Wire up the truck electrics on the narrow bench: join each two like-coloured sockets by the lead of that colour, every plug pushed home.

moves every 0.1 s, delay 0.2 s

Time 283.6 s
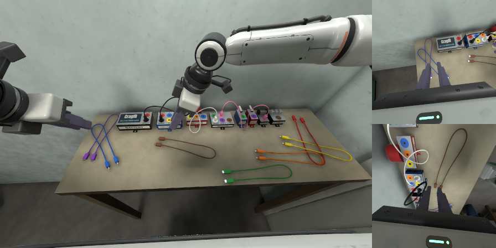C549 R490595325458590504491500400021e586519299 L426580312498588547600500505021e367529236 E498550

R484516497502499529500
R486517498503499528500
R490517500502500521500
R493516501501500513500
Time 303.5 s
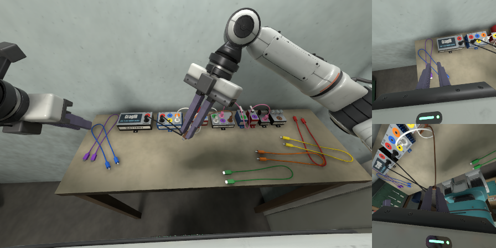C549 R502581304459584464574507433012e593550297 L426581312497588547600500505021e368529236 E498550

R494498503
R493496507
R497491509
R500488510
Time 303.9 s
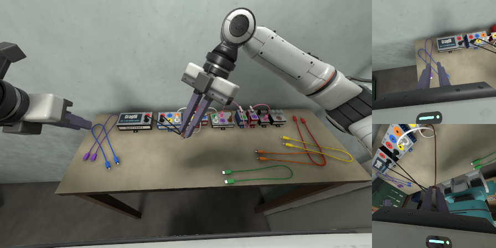C549 R500581305460583462575506434012e590550298 L426581312497588547600500505021e367529236 E498550

R501487509
R501490507
hold
hold
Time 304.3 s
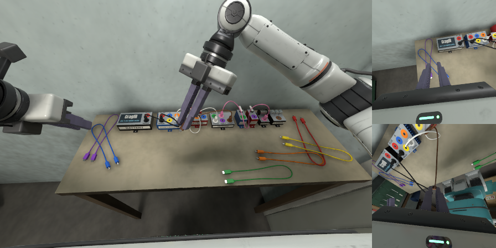C549 R500576310460583461576506435012e587547300 L426581312497588547600500505021e367529236 E498550

hold
R503500504500508500500
R506499508500515500500
R507499510500518500500
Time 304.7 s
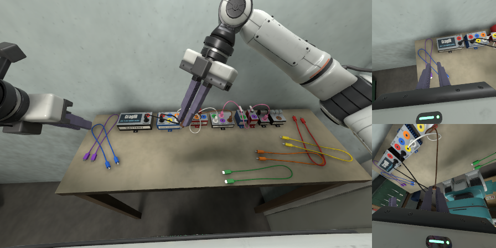C549 R500575310460583461576506435012e586547300 L426581312497588547600500505021e367529236 E498550

R507500510500518500500
R507500509500518500500
R507499508500517500500
R507500508500517499500
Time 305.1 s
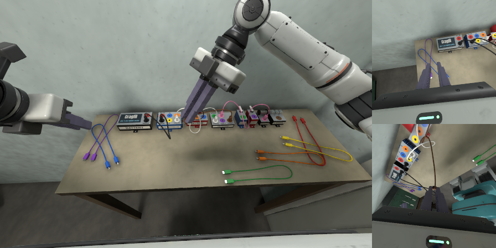C549 R503575314452583473557506418012e594547297 L426581312497588547600500505021e367529236 E498550

R506500507500518499500
R506500506500518500500
R507500506500517500500
R507500506500517500500
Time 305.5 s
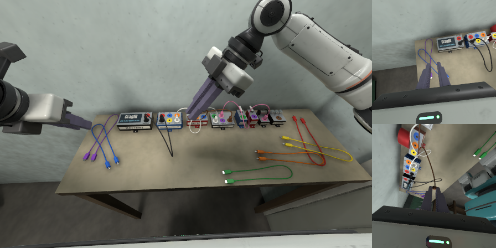C549 R505575318447584486533505406012e602547293 L426581312497588547600500505021e367529236 E498550

R507500505500518500500
R507499504500518500500e512493492
R506499504500516500500
R504499503500510500500 L500500500
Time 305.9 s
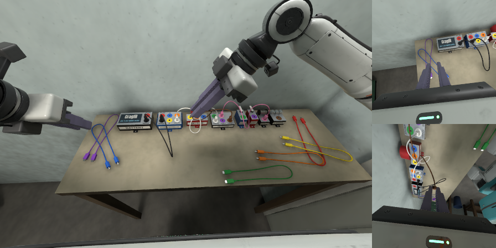C549 R509575320445584501506506400012e608547289 L426581312497588547600500505021e367529236 E498550

R501500501
hold
hold
hold
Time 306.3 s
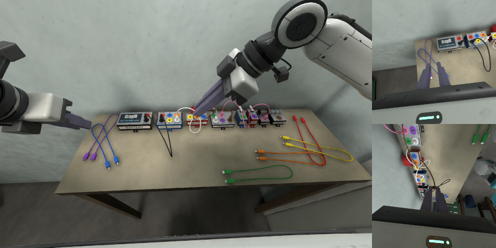C549 R510574322446584510490506401012e611545288 L426580312497588547600500505021e367529236 E498550

R508502499499492497500
R517504498499484494500
R522505498500478493500
R525506498501475492500
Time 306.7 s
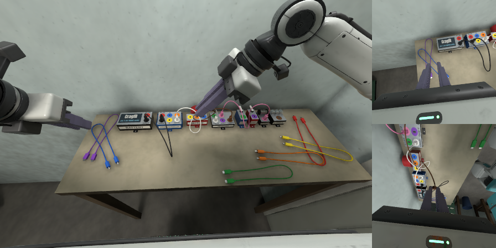C549 R513575321448586505499505400012e611545288 L426580312497588547600500505021e367529236 E498550

R527506497501474492500
R527506497502474491500
R528506497503473492500
R528505498504473492500
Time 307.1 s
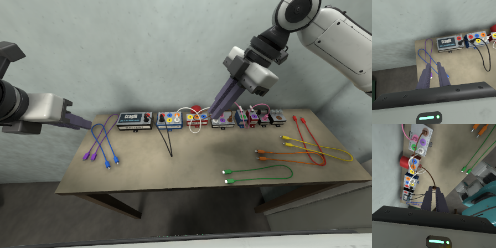C549 R524578320460591489536504407012e609544289 L426580312497588547600500505021e367529236 E498550

R527505499505474493500e498493502
R527506499505474493500e504486498
R528507500506474494500e508482495
R528506500507473494500e510484492
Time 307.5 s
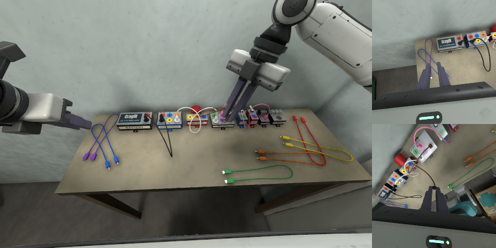C549 R536580319476595482571504429012e608542290 L426580312497588547600500505021e367529236 E498550

R528506500508473495500
R528506501508474496500e513495489
R528506502508474497500e514492487
R528505502508474498500e518495483
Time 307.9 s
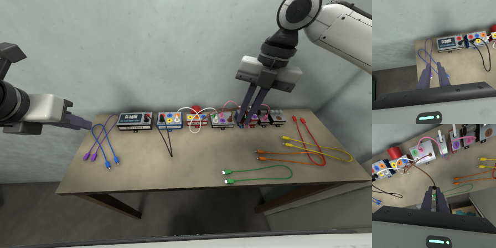C549 R548583320491599486593503464012e612537287 L426581312497588547600500505021e367529236 E498550

R529505501508474499500e519502481
R528506501508473499500e520502478
R528507502508473500500
R528505502509474501500
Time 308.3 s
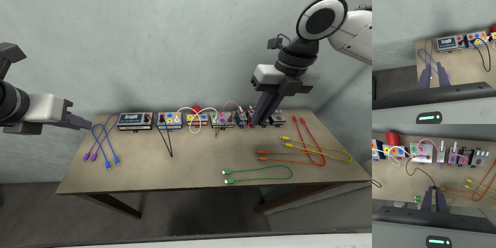C549 R561586320497600496600503503012e620535280 L426581312497588547600500505021e367529236 E498550

R528505502509474502500
R529507502508474503500
R529507503507474504500
R528506503507474505500
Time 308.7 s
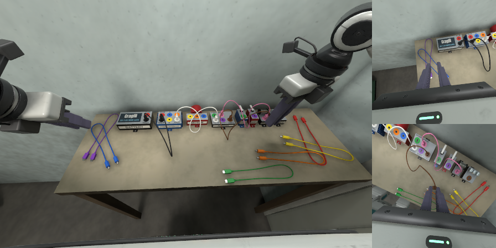C549 R573587321494599508590502542012e629536267 L426580312497588547600500505021e367528236 E498550

R528505503507474506500
R528505505507473506500
R526504510507473507500
R524503515506474507500
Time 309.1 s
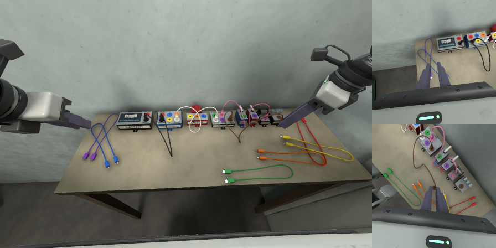C549 R586590323481597513567503574012e637538252 L426580312497588547600500505021e367529236 E498550

R520502520505474507500
R516500524504474508500
R513499526503474508500
R511499528502474508500e481501543
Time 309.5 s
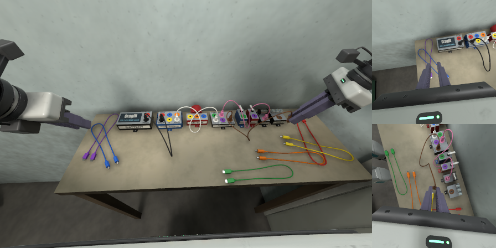C549 R596591330464593510532502595012e637539250 L426580312497588547600500505021e367529236 E498550

R511501530501479506500
R512504531501485504500
R509513524501492502500
R506523516501497500500
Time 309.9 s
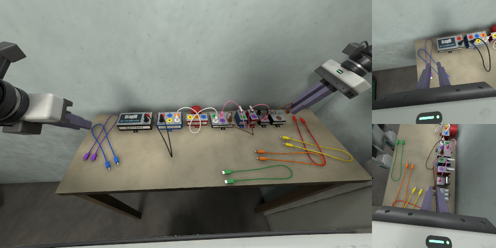C549 R601592343452588497498503600012e629541268 L426581312497588547600500505021e367529236 E498550

R505525508
R503520503
R501512501
R500504500500500500500
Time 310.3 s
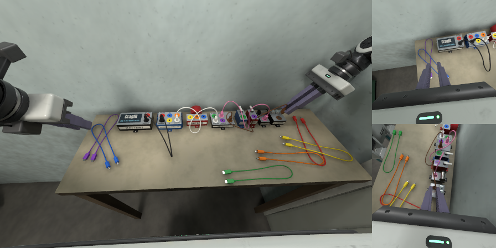C549 R603601349451587495492502600012e621544279 L426580312497588547600500505021e367529236 E498550

hold
hold
R500504499501501500500
R501507497502503500500
R501505498502503501500
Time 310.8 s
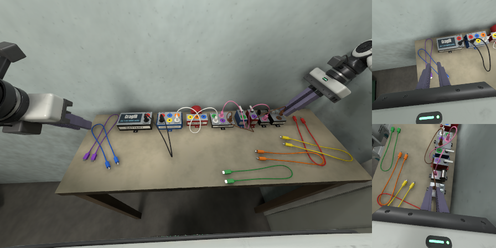C549 R603603349451587495493502600012e620545279 L426580312497588547600500505021e367529236 E498550

hold
hold
hold
R501501499500499500500
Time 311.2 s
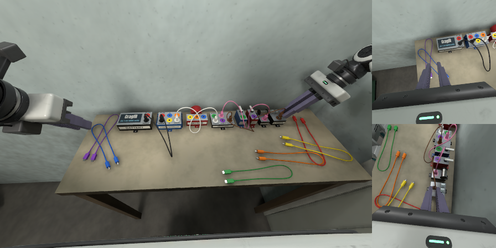C549 R603605348450587499496499600012e623546275 L426580312497588547600500505021e367529236 E498550

R501503499
R500504500
R500506500
R500508500
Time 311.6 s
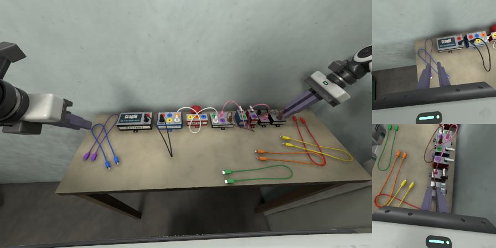C549 R604605348450587498495499600012e623546276 L426580312497588547600500505021e367529236 E498550

R500513499
R500517499
R500515499
hold
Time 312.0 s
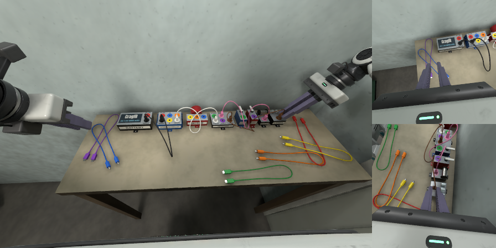C549 R604607348449586499495498600012e623547276 L426581312497588547600500505021e367529237 E498550

R500507500
R500501500
R500500500
hold
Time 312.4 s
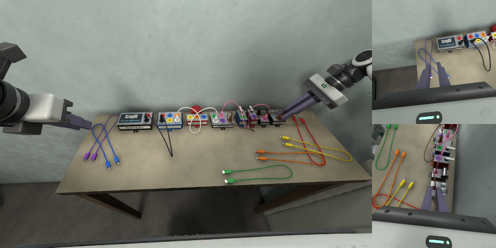C549 R604607348449586499495498600012e623547276 L426581312497588547600500505021e367529237 E498550

hold
hold
R500500500500500499510
R500500500500500499506
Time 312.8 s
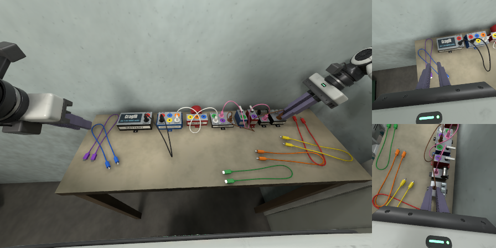C549 R604607348450587498495499600012e623547276 L426580312497588547600500505021e367529236 E498550

hold
hold
R501498500 L502500500
R504491500 L511501501500497500500
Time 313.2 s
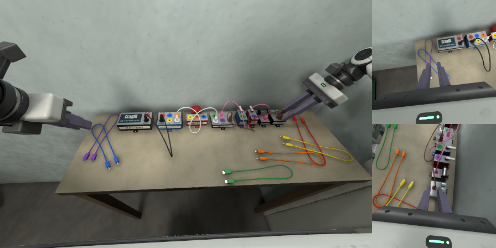C549 R604607348451587498495499600022e623547275 L426580312497588547600500505021e367529236 E498550

R508483501500501500500 L522502503500493500500
R512475501500507500500e506487495 L536504506501488500500
R512470499500514500500e514487484 L548505508501485500500
R504470494500521500500e523490468 L553505511501484500500
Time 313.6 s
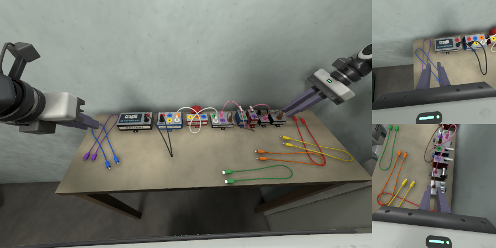C549 R606602348451587499497499600018e623546276 L433581313494588547599500513021e370526243 E498550

R494474489500526500500e527492456 L553505515501483500500
R483481483499528500500 L551504520501483500500
R476487479499528500503 L550504525501483500500e567492546
R472491478500528500500 L548505529501483499500e565496535
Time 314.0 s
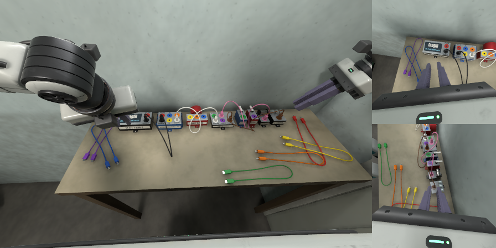C549 R606589345454588516530499595018e632540263 L455583319481587545593501537021e391514274 E498550

R471493478500528501500 L544507530501484499500
R471493478499528501500 L536510528501486500500
R471493479499528501500 L528515523501489500500
R471494479499528501500 L515518515501492499500
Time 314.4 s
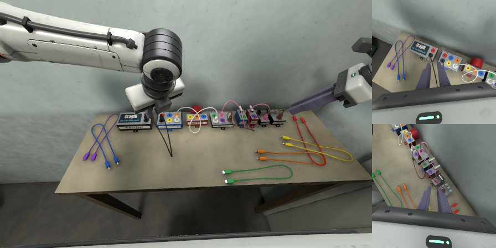C549 R594585335466588533568498574021e639538243 L475586331470587539580501560021e420513291 E498550

R472494478499528501500 L505518508501496499500
R471493479499528501500 L500511504
R471493480499527501500 L499503502501500500500
R475494482499524501500
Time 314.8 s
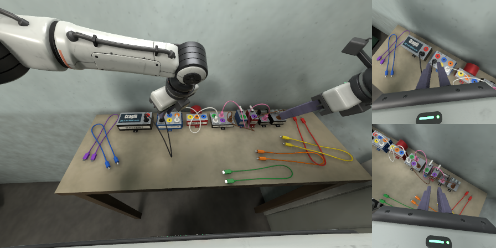C549 R582582326482588544592499539021e640537237 L481593337466587536573501568021e433519296 E498550

R481496485499520501500
R489498492499512501500
L500500500
hold
